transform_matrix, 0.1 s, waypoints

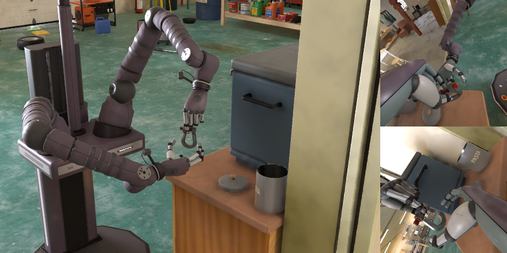R 542 139 143, -49 84 24, 85 52 -10, 81, tips 15 -6 140, 23 90 141, 6 90 141, -9 32 69, -22 32 62. L 535 162 199, -14 4 -99, -50 86 10, 0, tips 15 -32 140, 14 -51 141, 7 -37 66, -9 -36 58, -23 -35 52. Camera 1811 -983 912, -69 62 -38, 67 74 0
right matrix: 0.212 0.845 -0.491 0.542 -0.152 0.524 0.838 0.139 0.965 -0.103 0.239 0.143; gripper: 0.081; thumb: 0.015 -0.006 0.140; index: 0.023 0.090 0.141; middle: 0.006 0.090 0.141; ring: -0.009 0.032 0.069; little: -0.022 0.032 0.062
left matrix: -0.852 -0.503 -0.142 0.535 -0.513 0.858 0.037 0.162 0.103 0.104 -0.989 0.199; gripper: 0.000; thumb: 0.015 -0.032 0.140; index: 0.014 -0.051 0.141; middle: 0.007 -0.037 0.066; ring: -0.009 -0.036 0.058; little: -0.023 -0.035 0.052

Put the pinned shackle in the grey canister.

right matrix: 0.222 0.878 -0.423 0.560 -0.077 0.448 0.891 0.079 0.972 -0.165 0.167 0.136; ring: -0.009 0.032 0.070; little: -0.023 0.032 0.063
left matrix: -0.737 -0.668 -0.104 0.596 -0.673 0.739 0.016 0.173 0.067 0.082 -0.994 0.208; thumb: 0.016 -0.041 0.137; index: 0.016 -0.041 0.137; ring: -0.009 -0.035 0.059
